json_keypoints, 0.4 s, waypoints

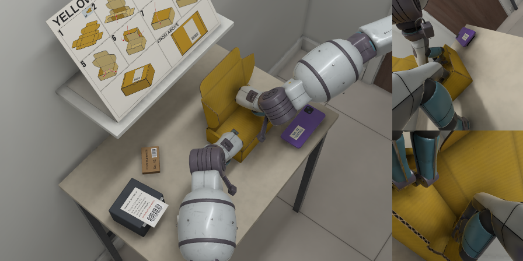R 814 -101 31, 2 -48 -88, 100 3 1, 0, tips 30 54 100, 28 48 148, 8 54 93. L 790 114 24, 36 -3 -93, -3 100 -4, 77, tips 22 -10 153, 30 -108 155, 6 -106 154. Base. Camera 323 661 1338, 38 -37 -85, -75 -66 -5
{"right": {"points": [810.9, -43.9, 136.6, 803.5, -101.4, 31.1, 823.5, -100.7, 31.2], "thumb": [29.6, 54.2, 99.9], "index": [28.1, 48.5, 148.5], "middle": [8.0, 54.2, 93.3]}, "left": {"points": [747.7, 118.1, 135.7, 789.1, 162.7, 21.4, 791.8, 65.9, 25.8], "thumb": [21.9, -9.9, 153.0], "index": [29.7, -108.1, 154.7], "middle": [5.9, -106.2, 154.3]}, "base": [0.0, 0.0, 0.000]}

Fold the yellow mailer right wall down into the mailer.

{"right": {"points": [812.9, -49.3, 135.0, 805.2, -106.9, 29.5, 825.2, -106.2, 29.6], "thumb": [29.7, 54.7, 99.3], "index": [27.4, 50.3, 149.0], "middle": [8.0, 54.2, 93.2]}, "left": {"points": [749.7, 114.9, 119.9, 790.7, 157.7, 7.8, 792.9, 75.9, 7.2], "thumb": [21.5, -10.4, 153.0], "index": [32.7, -97.8, 155.0], "middle": [5.8, -106.0, 154.3]}, "base": [0.0, -0.1, -0.001]}
